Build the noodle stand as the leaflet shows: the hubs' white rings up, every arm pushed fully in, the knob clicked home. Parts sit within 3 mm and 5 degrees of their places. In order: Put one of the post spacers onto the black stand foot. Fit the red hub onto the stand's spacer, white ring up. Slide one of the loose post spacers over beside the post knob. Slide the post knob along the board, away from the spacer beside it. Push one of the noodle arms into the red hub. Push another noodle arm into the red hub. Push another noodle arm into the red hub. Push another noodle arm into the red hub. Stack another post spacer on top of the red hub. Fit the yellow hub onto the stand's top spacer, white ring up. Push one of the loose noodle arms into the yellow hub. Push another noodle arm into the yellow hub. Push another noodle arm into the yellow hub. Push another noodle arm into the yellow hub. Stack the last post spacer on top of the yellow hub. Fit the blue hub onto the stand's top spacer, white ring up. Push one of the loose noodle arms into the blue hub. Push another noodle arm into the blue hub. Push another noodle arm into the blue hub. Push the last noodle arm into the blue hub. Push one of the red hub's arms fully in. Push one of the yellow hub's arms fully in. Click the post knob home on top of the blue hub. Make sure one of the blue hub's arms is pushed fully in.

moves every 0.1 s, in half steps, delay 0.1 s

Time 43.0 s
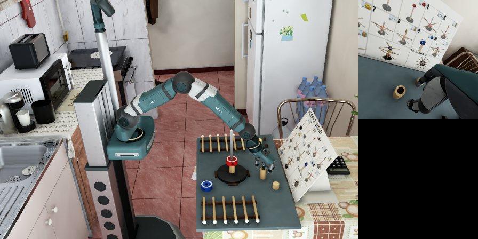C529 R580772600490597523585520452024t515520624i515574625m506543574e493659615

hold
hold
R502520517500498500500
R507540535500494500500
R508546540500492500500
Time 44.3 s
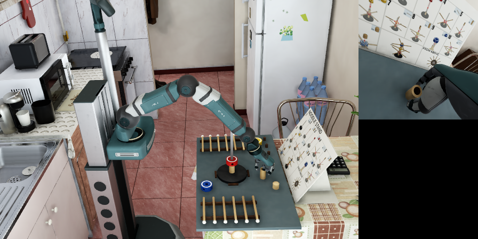C529 R582781608489597523588520456022t515521624i515573625m506544574e497665618

Rt500503500i500495500
Rt500503500i500495500
Rt500504500i500495500
Ri500495500
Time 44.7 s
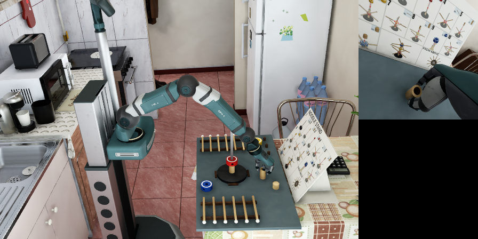C529 R582781608489597523588520456016t515525624i516568625m506544574e497665618

Rt500500499i500499500
Rt500504499i500495498m500500499
Rt501508498i501492497m500500497
Rt501510498i501490497
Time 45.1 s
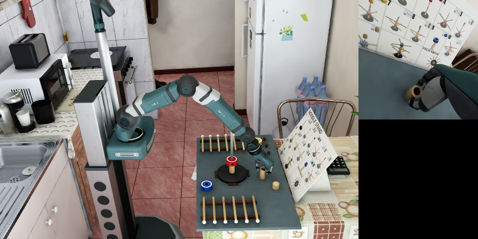C529 R582781608489597523588520456014t515525624i516566626m506544574e497665618

Rm500500497
Rm500500497
Rm500500497
Rm500500497
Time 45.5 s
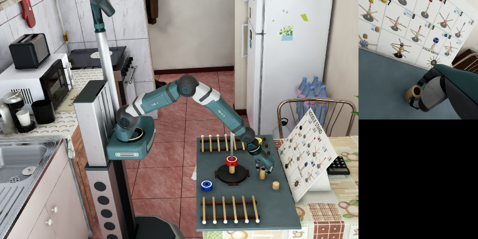C529 R582781608489597523588520456013t515526624i516564625m506544571e497665618

hold
Rm500500497
hold
hold
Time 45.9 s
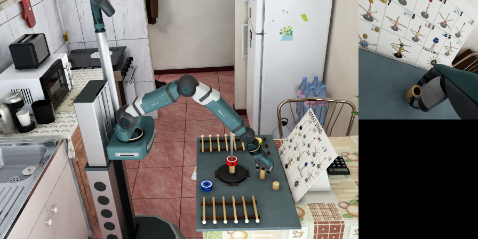C529 R582781608489597523588520456013t515526624i515565625m506544567e497665618

R502496496m500500497
R510486485500502500500
R516478474500504500500
R513496480m500501499
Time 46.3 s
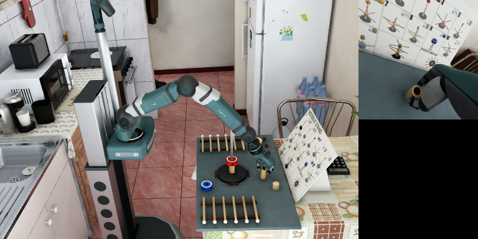C529 R583779606489597523587520455013t515526624i515565625m506544564e497665617

R506516492
R501518498
hold
hold
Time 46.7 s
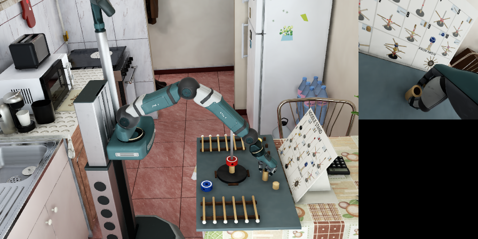C529 R585781604489597523587520454013t515526624i515565625m506545563e498667616

R500500500
hold
hold
R520492492
R539488486
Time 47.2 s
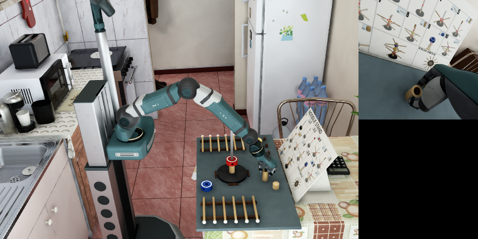C529 R585781604490597523587520454013t515526624i515565625m506545563e498667616

R541498485500502500500
R533510488
hold
R506504496
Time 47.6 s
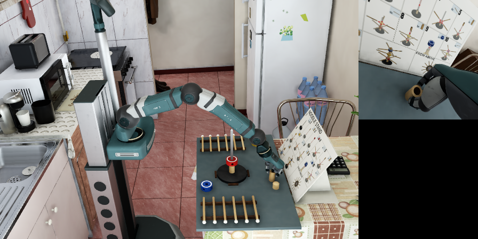C529 R592780602489597523586520454013t515526624i515565625m506545563e501673615

hold
hold
Rt500509498i501492498
Rt500505500i501499501
Rt500494502i499515503m500500502
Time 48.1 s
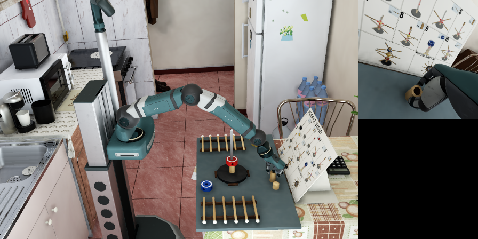C529 R593781601490597523586520454013t515526624i515565625m506545563e501674615

Rt500473502i499527502m500499507
Rt499466500i500536498m500499509
Rt501472498i501527496m500500506
Rt501482496i501515496m500500505
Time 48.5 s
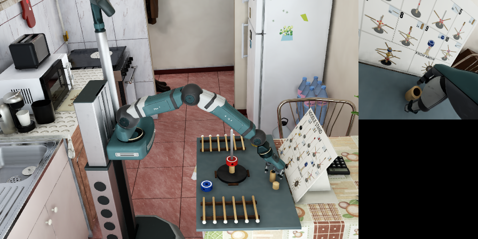C529 R593781601490597523586520454046t515506627i514591628m506544569e501674615

Rm500500503
hold
Rt500498500
R499496497t500515502i500490501
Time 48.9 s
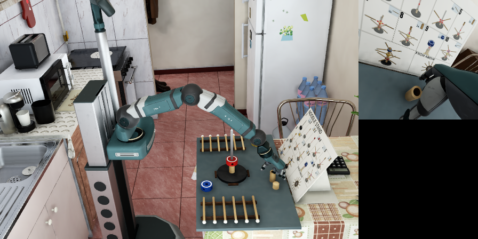C529 R593781601490597523586520454070t516488623i515603625m506544574e501674615

R497488489500502500500t500517499i500488501
R496480482i500489500
R494472477500504500500t500510492i500491492
R491470473501506498500t500511485i500490486
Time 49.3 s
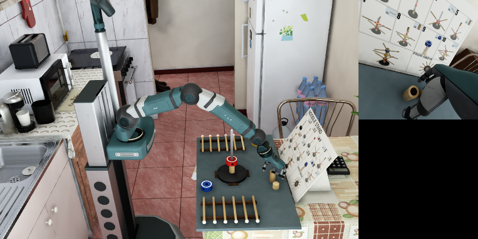C529 R592779599490597523586520453048t516504623i515591626m506544574e500673614

R489474469502510496500t500510486i500489483
R485484468503516490500t499504491i500495490
R482500466504522484500t500503496i501497495
R479512467507526479500t500501500i500501501
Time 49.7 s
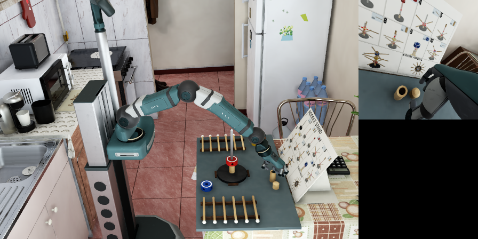C529 R591774593495597525583518446031t516515609i516578609m506544574e497668612

R476520468508530475500t500502499i500499499
R476524468507530472500t500501500
R477526470507528472500t500503499i500496498m500500498
R480528474509526473500t501505500i501495499m500500497
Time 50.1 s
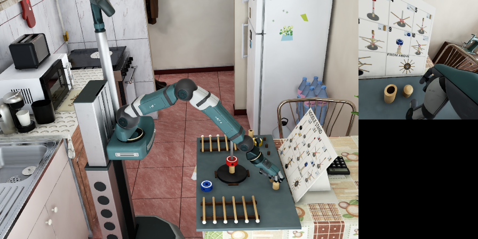C529 R587777586518594528572507431029t516517607i516577608m506544574e495665609

R486526479509522478500t500500499i500500499m500500501
R493522487506516483500i500502500
R502516496504508488500
R505512503
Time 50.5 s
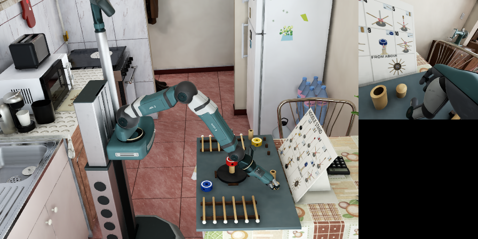C529 R585782582536589530561501421025t516519607i516575607m506544573e495667606

R504506502
hold
hold
hold
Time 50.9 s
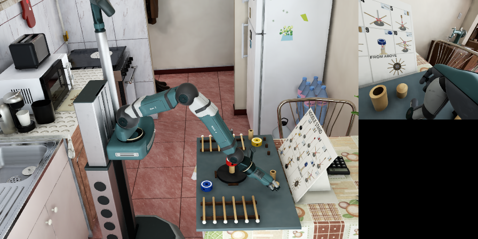C529 R586784583540587530560500420028t516517606i516577607m506544574e496669606

hold
hold
R501500498501502498500
hold
R500500500500500500500
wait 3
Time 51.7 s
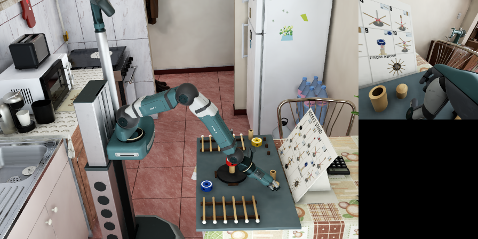C529 R586784582540587530559500420028t516517606i516577607m506544574e496669606

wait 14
R515514514502500496500
R533528528503498495500
R540530532502496496500
R535522527501496498500
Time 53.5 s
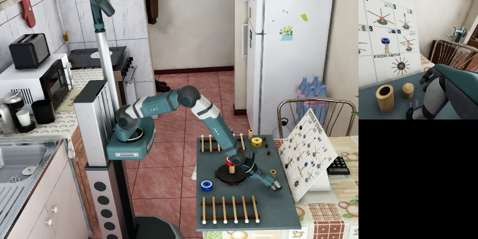C529 R590787586542585531560500420028t516517606i516577607m506544574e498672607

R521512515
R508504506
R499500502500500500500
Rt501505500i500495500
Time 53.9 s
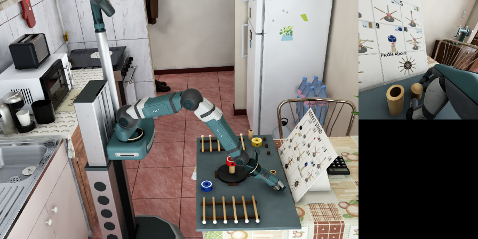C529 R594790589542585532562500421028t516517606i516577607m506544574e500677608

R500500500
hold
Ri500495500
Rt500501500i500495500
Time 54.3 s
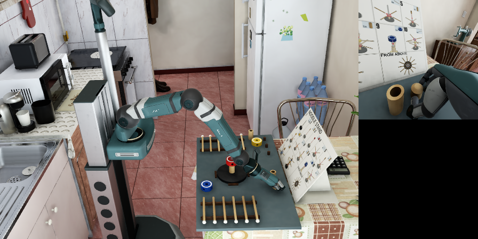C529 R594790589542585533562500421021t517522606i517572607m506544574e500677609

Rt500501500i501495500
Rt500496500i501495500
Ri501495500
Ri500495500
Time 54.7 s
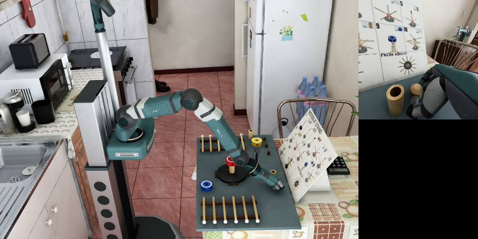C529 R594790589542585532562500421018t517521607i518566608m506544574e500677609

Ri500495500
Ri500495500
Ri501495500
Rt500501500i500499500
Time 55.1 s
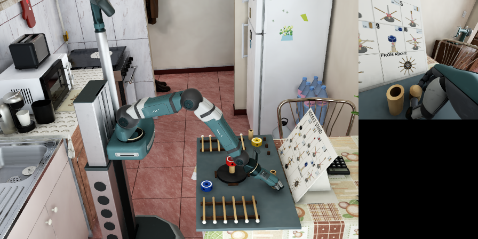C529 R594790589542585532562500421019t517518607i518560608m506544574e500677609

Rt500504499i501499498m500500498
Ri500499498m500500497
Rt500504499i500497498
Rm500500497
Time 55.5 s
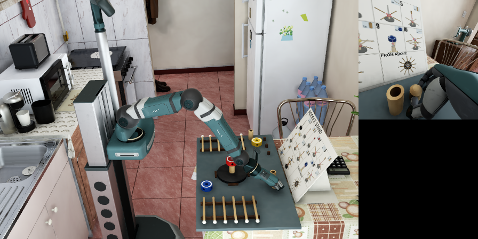C529 R594790589542585532562500421016t517521606i518561608m506544572e500677609

Rm500500497
Ri501495498m500500497
Rm500500497
R501498498m500500497
R504486484500502500500m500500497
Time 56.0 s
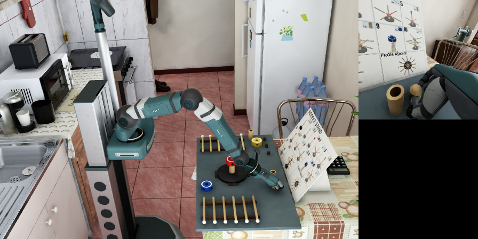C529 R594790589542585532562500421016t517522607i518561608m506544568e500677609

R507476465500506500500
R513480435500510500500m500501498
R518494413500512500500
R515504418500510500500t500502499
